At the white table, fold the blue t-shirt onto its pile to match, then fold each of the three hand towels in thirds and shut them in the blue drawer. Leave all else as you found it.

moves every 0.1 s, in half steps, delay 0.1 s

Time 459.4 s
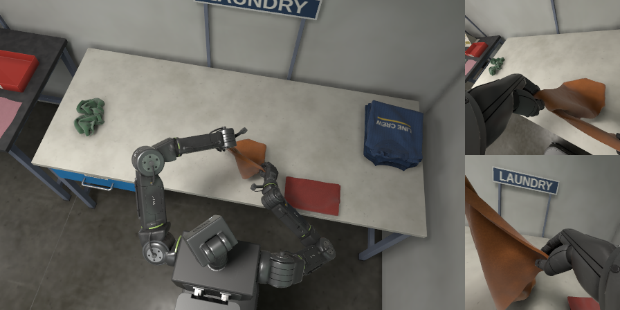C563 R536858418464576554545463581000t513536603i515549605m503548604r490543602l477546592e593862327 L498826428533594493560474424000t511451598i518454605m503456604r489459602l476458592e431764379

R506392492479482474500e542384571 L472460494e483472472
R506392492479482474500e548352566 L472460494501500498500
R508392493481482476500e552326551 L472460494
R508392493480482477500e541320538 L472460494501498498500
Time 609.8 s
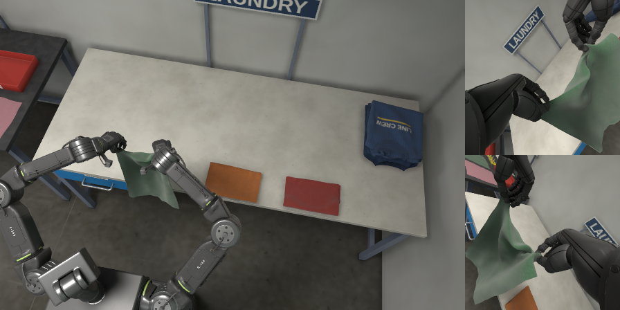C563 R436794400497600508467491594000t513542601i522552606m503541602r489542603l477543592e496777325 L398795407504600508453509412000t515463601i519449606m503451604r490456603l477455592e317770354

hold
hold
hold
hold
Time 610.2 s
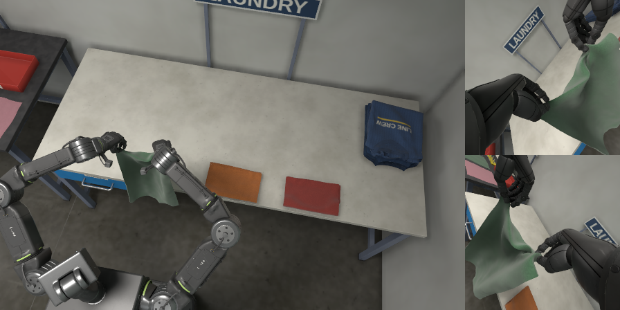C563 R436794400497600508467491594000t513542601i522552606m503541602r489542603l477543592e496777325 L398795407504600508453509412000t515463601i519449606m503451604r490456603l477455592e317770354

hold
hold
hold
hold
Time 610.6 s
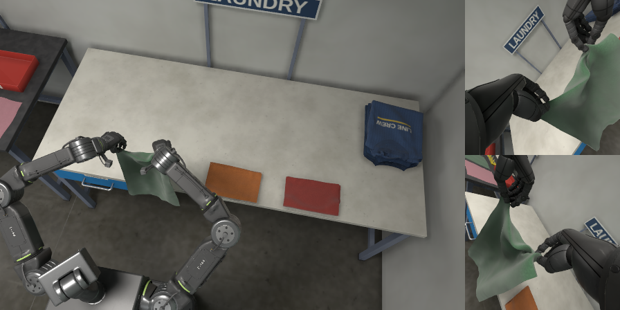C563 R436794400497600508467491594000t513542601i522552606m503541602r489542603l477543592e496777325 L398795407504600508453509412000t515463601i519449606m503451604r490456603l477455592e317770354

hold
hold
hold
hold
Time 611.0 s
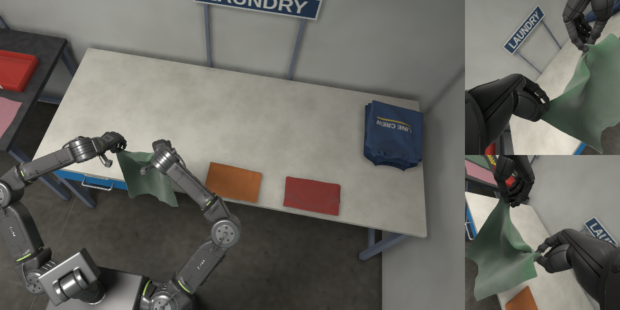C563 R436794400497600508467491594000t513542601i522552606m503541602r489542603l477543592e496777325 L398795407504600508453509412000t515463601i519449606m503451604r490456603l477455592e317770354

hold
hold
hold
hold
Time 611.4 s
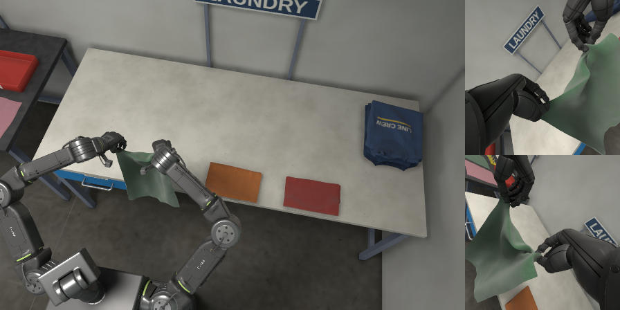C563 R436794400497600508467491594000t513542601i522552606m503541602r489542603l477543592e496777325 L398795407504600508453509412000t515463601i519449606m503451604r490456603l477455592e317770354

hold
hold
hold
hold
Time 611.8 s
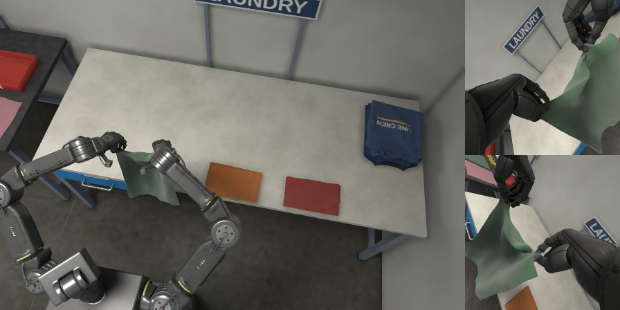C563 R436794400497600508467491594000t513542601i522552606m503541602r489542603l477543592e496777325 L398795407504600508453509412000t515463601i519449606m503451604r490456603l477455592e317770354

hold
hold
hold
hold
